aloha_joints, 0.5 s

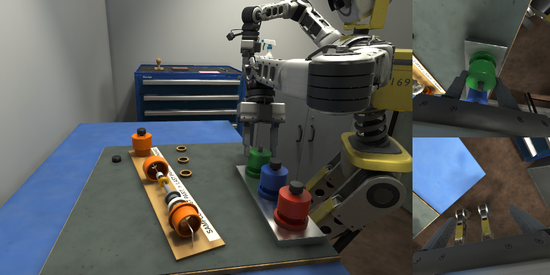R joints 137 37 -123 110 -56 79 -122, 391 -157 1045, 0 0 -100, 0 -100 0, 110. L joints 83 74 -88 138 82 -110 -4, 267 325 907, -12 35 -93, -93 -37 -2, 55. Torso joints 371. Base. Camera 218 941 1170, 28 -89 -35, -95 -30 3
[1.444, 1.294, -1.538, 2.417, 1.436, -1.915, -0.077, 0.50, 2.394, 0.653, -2.147, 1.912, -0.976, 1.376, -2.130, 1.00, 0.371, 0.000, 0.000, 0.000]

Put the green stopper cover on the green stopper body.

[1.439, 1.300, -1.540, 2.405, 1.422, -1.905, -0.095, 0.41, 2.393, 0.650, -2.147, 1.909, -0.975, 1.377, -2.131, 1.00, 0.370, 0.000, 0.000, 0.000]
